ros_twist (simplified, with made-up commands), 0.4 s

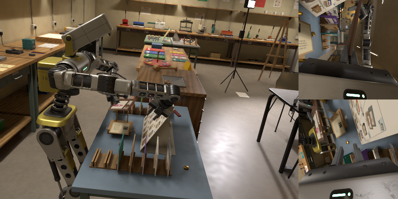R 515 -205 221, -41 48 -78, 86 -9 -51, 30. L 305 11 187, 36 -93 8, -19 1 98, 5. Base. Camera 512 -1387 742, -1 94 -35, 99 5 10

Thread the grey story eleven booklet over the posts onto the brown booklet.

right_twist: {linear: {x: 0.197, y: -0.166, z: -0.134}, angular: {x: -0.57, y: -1.01, z: 0.36}}
right_gripper: {position: 0.030}
left_twist: {linear: {x: -0.048, y: 0.047, z: -0.127}, angular: {x: -0.02, y: 0.43, z: 0.42}}
left_gripper: {position: 0.000}
cmd_vel: {linear: {x: 0.000, y: 0.000}, angular: {z: 0.000}}
